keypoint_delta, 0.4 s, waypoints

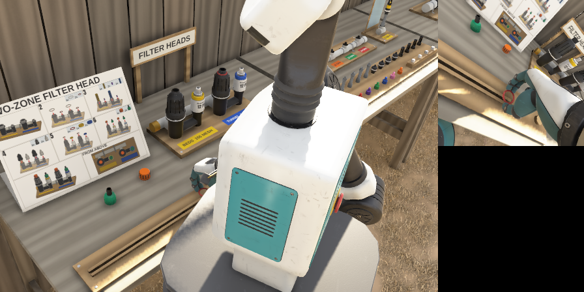R 17 941 902, 0 100 0, -69 0 72, 31, tips 15 23 124, 24 69 125, 7 69 125, -10 40 63, -21 40 57. Base. Camera 987, 4 65 76, 100 -6 0

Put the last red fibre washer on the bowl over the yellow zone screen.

R432394570490500510510501489t500503499i500498500m500499500r500500500l500500500 B500500500
